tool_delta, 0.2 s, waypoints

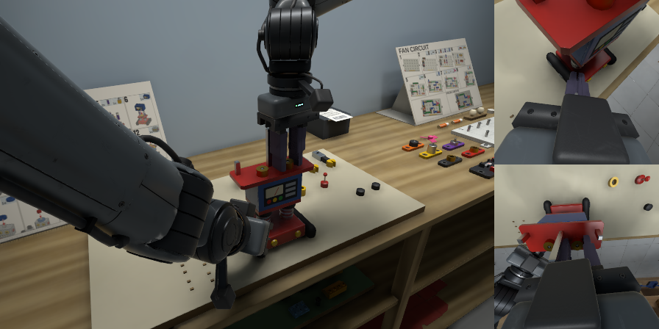R 62 249 476, 0 100 0, 84 0 54, 27. L 0 363 414, 30 66 69, 92 0 -40, 3. Base. Camera 430, -2 47 88, 100 4 0

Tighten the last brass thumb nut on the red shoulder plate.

R500499500500500405499 L496500501500498501504 B500500500
